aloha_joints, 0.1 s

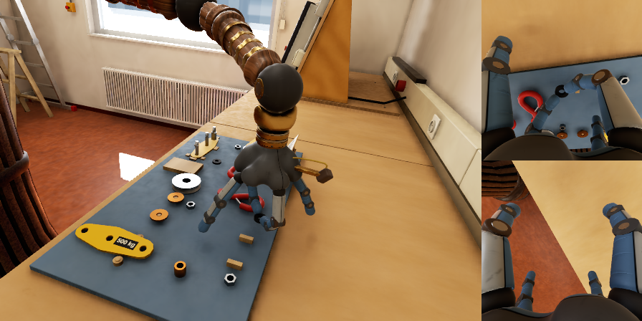R joints 1 98 86 120 82 89 139, 353 -671 1251, 1 -1 -100, 17 -99 1, 195, tips 0 -110 179, 109 0 179, 0 109 179, -109 0 179. L joints 4 82 -102 62 -92 76 -3, 772 -96 1014, 0 0 -100, 46 -89 0, 20, tips 0 20 163, 122 0 175, 0 -20 163, -125 0 173. Torso joints 493. Base. Camera 771 -603 1416, -9 88 -47, 99 15 8
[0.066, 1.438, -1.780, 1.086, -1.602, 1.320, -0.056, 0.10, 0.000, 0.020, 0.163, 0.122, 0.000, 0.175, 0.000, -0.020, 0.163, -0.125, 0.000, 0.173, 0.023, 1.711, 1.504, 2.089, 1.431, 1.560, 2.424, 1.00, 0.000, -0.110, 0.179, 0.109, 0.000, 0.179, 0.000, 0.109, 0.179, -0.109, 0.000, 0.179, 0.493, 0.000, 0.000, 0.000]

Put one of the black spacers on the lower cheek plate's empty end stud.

[0.133, 1.495, -1.764, 1.211, -1.581, 1.362, -0.008, 0.03, 0.000, 0.016, 0.160, 0.120, 0.000, 0.176, 0.000, -0.015, 0.159, -0.122, 0.000, 0.175, 0.022, 1.712, 1.503, 2.091, 1.431, 1.560, 2.423, 1.00, 0.000, -0.110, 0.179, 0.109, 0.000, 0.179, 0.000, 0.109, 0.179, -0.109, 0.000, 0.179, 0.493, 0.000, 0.000, 0.000]
